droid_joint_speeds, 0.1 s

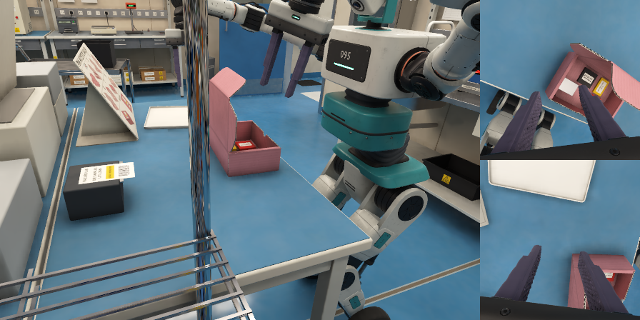R joints 111 33 -99 59 -65 95 -56, 576 -225 182, -1 21 -98, -99 10 3, 56. L joints 137 46 -108 102 -56 85 -84, 436 167 259, 16 -21 -97, 64 -72 26, 56. Torso joints 307. Base. Camera 746 837 431, -28 -85 -45, -95 30 3

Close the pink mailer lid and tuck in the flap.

[0.03, 0.02, 0.00, 0.08, 0.00, -0.01, 0.05, 0.57, -0.29, -0.23, -0.22, -0.76, 0.00, 0.09, 0.53, 0.56, 0.001, 0.000, 0.000, 0.00]
